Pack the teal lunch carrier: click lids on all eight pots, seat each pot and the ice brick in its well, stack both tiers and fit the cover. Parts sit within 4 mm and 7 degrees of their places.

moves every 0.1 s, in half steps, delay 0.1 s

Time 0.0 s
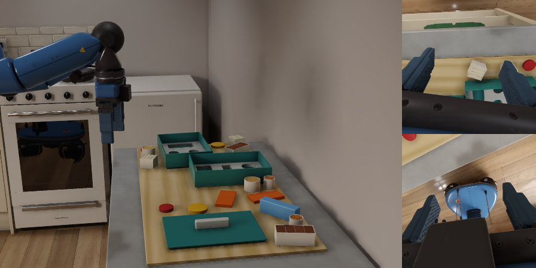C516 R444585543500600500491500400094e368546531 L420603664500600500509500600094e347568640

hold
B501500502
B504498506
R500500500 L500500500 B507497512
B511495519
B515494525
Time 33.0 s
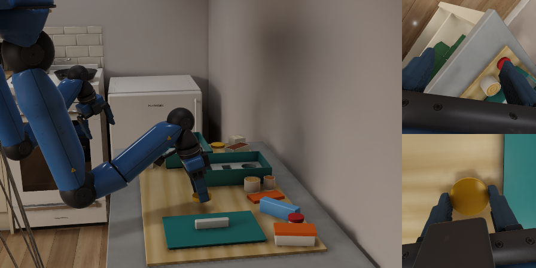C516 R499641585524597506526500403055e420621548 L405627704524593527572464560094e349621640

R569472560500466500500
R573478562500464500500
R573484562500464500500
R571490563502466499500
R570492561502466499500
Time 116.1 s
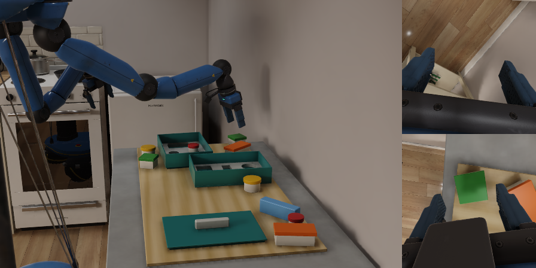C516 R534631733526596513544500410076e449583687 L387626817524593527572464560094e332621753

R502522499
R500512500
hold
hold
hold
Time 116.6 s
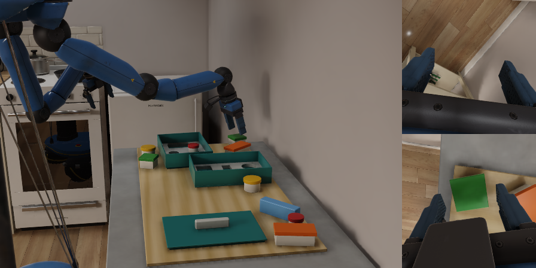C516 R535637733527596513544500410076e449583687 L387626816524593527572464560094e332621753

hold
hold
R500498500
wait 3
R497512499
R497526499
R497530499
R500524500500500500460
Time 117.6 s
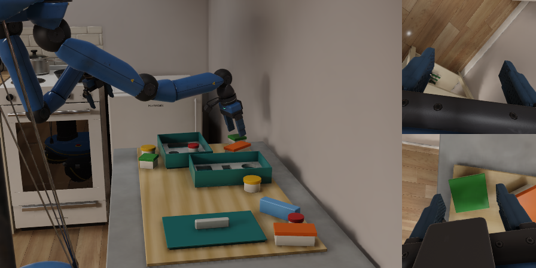C516 R535640732526596513544500410076e449583686 L387626816524593527572464560094e332621753

R500516500500500500460
R500508500500500500460
hold
R500500500500500500460
R500498500500500500490
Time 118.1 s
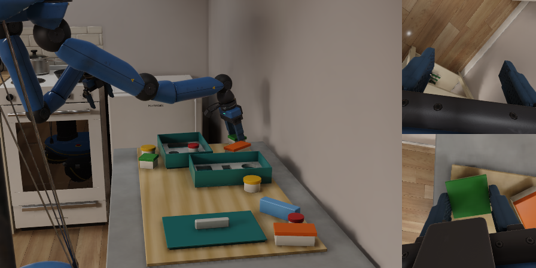C516 R535644733526596513544500410056e449583687 L387626816523593527572464560094e332621753

R500498500500500500490
R500498500500500500490
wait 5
R499484498
R498468496500502500500
R500452485500504500500
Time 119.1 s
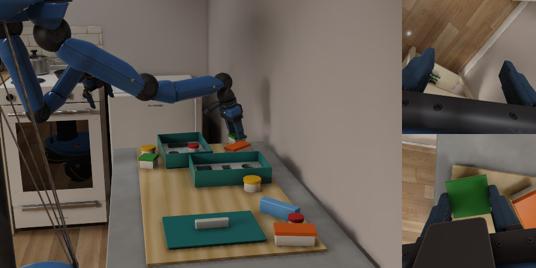C516 R535642732526596513544500410055e449583687 L387626816523593527572464560094e332621753

R501440467500508500500
R503442440500510500500
R507452414500510500500
R507470399500510500500
R508482392498512501500
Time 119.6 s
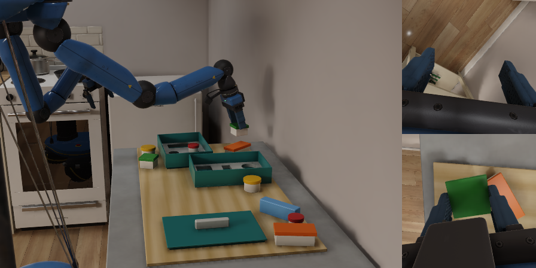C516 R536628717528595511537500407055e448588680 L387626816524593527572464560094e332621753

R508490392498512501500
R508494392500512500500
R508498392500510500500
R507500390500510500500
R507500390500512500500
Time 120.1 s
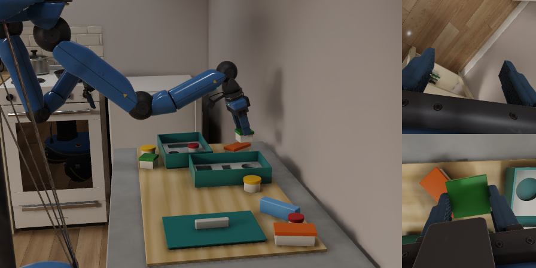C516 R538626687529596508527500404055e447595666 L387626816524593527572464560094e332621753

R508498392498512501500
R507498395498512501500
R508500397500510500500
R505506406500510500500
R504510422500508500500
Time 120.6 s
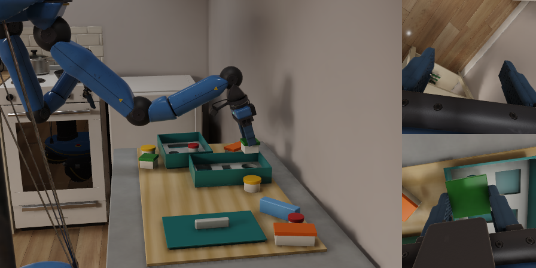C516 R540626657529596505517500401055e448596653 L387626816524593527572464560094e332621753

R502514449500506500500
R502516473
R500510489498502501500
hold
hold
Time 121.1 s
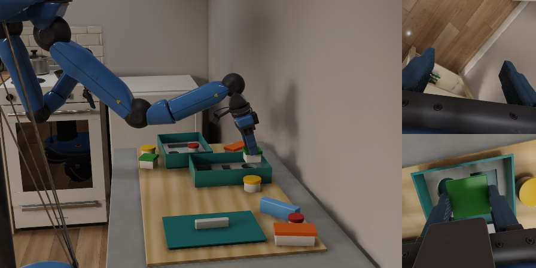C516 R541630647528596503512500401055e447597648 L387626816523593527572464560094e332621753

hold
R503498488
R504502474
R504514468501500497500
R504526468
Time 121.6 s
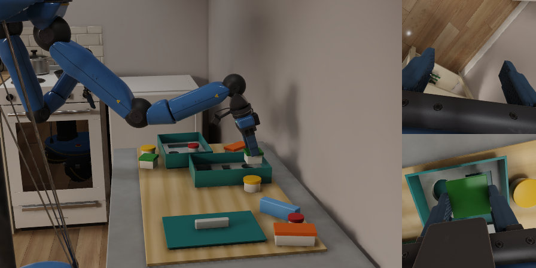C516 R541630644529596503513500401055e448596647 L387626816523593527572464560094e332621753

R502536480
R501540491
R499534498
R500522500
R500516500
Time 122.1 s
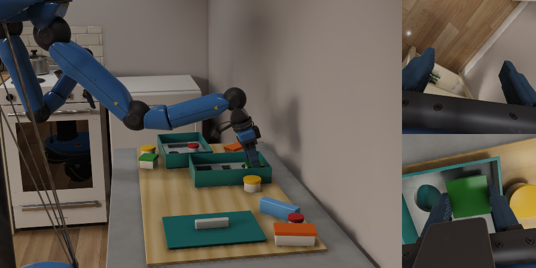C516 R542640640529596504512500401055e446598644 L387626816523593527572464560094e332621753

R498516501500500500510
R500506500500500500507
R500498500
hold
hold
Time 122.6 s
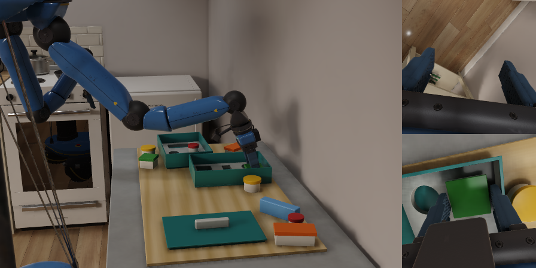C516 R542642640529596504512500401063e446598645 L387626816524593527572464560094e332621753

hold
hold
hold
hold
R500486500
R500470500500498500500
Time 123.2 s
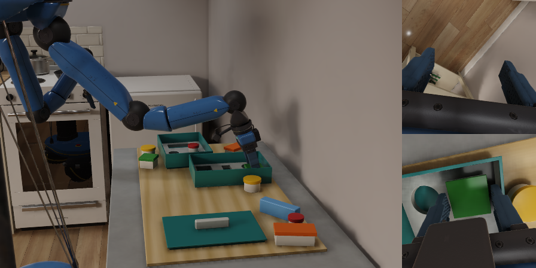C516 R542642640529596504512500401062e446598645 L387626816523593527572464560094e332621753

R499458498500490500500
R498452494500482500500
R497458482500474500500
R494470470500466500500
R493482459501464502500
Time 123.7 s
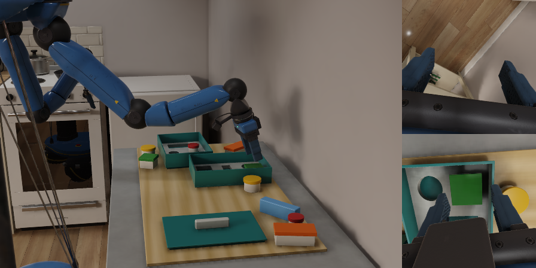C516 R541631637529595508529500404062e448596643 L387626816524593527572464560094e332621753

R494490455501462502500
R491498454500462500500
R491502454500464500500
R492506456500464500500
R493510457500464500500
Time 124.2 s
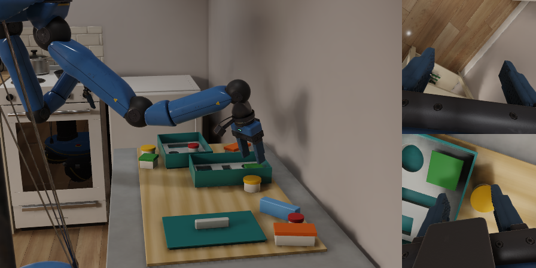C516 R539630625523596518561500421062e450592634 L387626816524593527572464560094e332621753

R494516466500468500500
R494522476500474500500
R496520486499482498500
R499512494499488498500
R500506500
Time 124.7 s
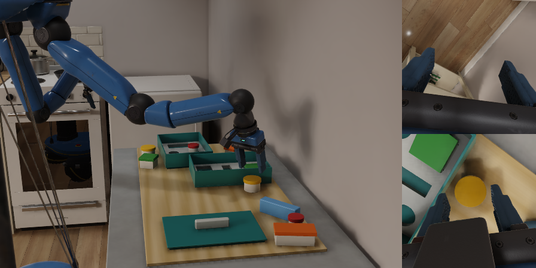C516 R538635617518595523579500439062e451588628 L387626816523593527572464560094e332621753

hold
hold
hold
R497510499
R497520499499500503500
R499528498
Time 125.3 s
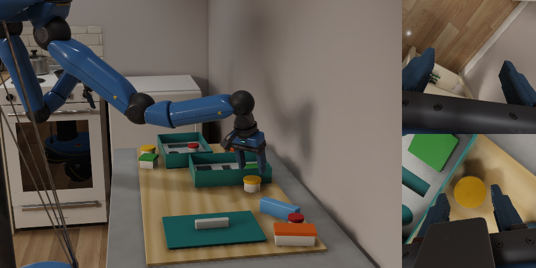C516 R538636618518595524580500440062e451588628 L387626816524593527572464560094e332621753

R500530500
R498526501
R500516500500500500460
R500508500500500500460
R500506500499500498460
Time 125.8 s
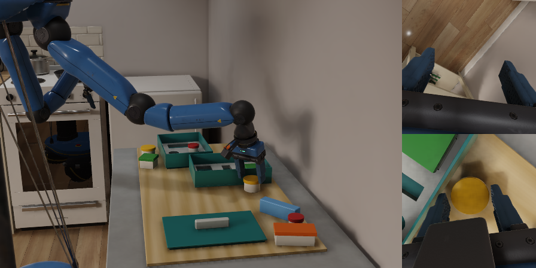C516 R537643618517596523580501440062e451588628 L387626816523593527572464560094e332621753

hold
R500500500500500500460
R500500500500500500490
R500500500500500500490
R500500500500500500490
hold
